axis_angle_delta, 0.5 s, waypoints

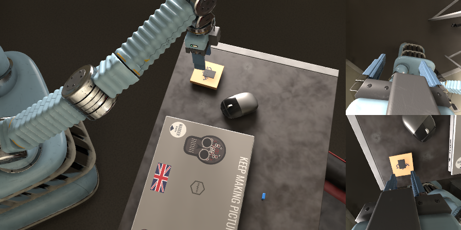R 623 -273 77, 9 -8 -99, -70 -71 0, 40. L 425 202 214, 0 0 -100, 0 -100 0, 94. Camera 278 -805 959, 20 42 -89, 90 -44 0

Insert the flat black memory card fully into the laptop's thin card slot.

right position: 0.2 0.2 -5.5; rotation: 0.70 0.70 -0.11 6.7; gripper: 3.0
left position: 0.0 0.0 0.0; rotation: -0.19 -0.98 0.09 0.1
